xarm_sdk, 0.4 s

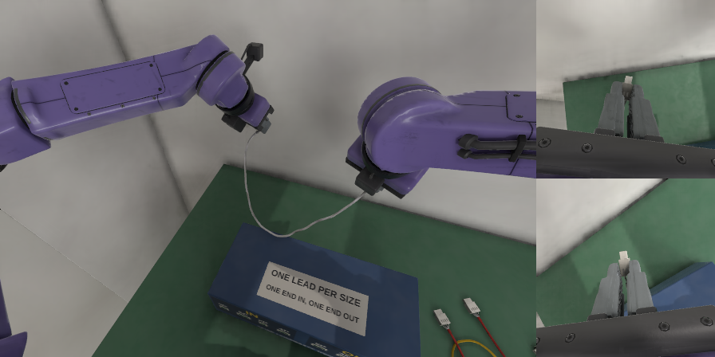R 437 -160 279, 44 -22 -87, -62 -77 -12, 11. L 589 57 279, 54 -26 -80, -55 -83 -9, 11. Base. Camera 128 6 611, 67 5 -74, 8 -100 0
right.set_servo_cartesian([437.5, -159.5, 279.1, -172.1, -28.5, -42.5])
right.set_gripper_position(101)
left.set_servo_cartesian([588.9, 56.8, 279.4, -173.7, -36.2, -37.0])
left.set_gripper_position(101)
base.move(0.0, 0.0, 0.0)

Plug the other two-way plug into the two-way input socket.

right.set_servo_cartesian([437.8, -159.3, 279.3, -172.1, -28.5, -42.5])
right.set_gripper_position(0)
left.set_servo_cartesian([589.1, 56.8, 279.3, -173.6, -36.1, -37.2])
left.set_gripper_position(0)
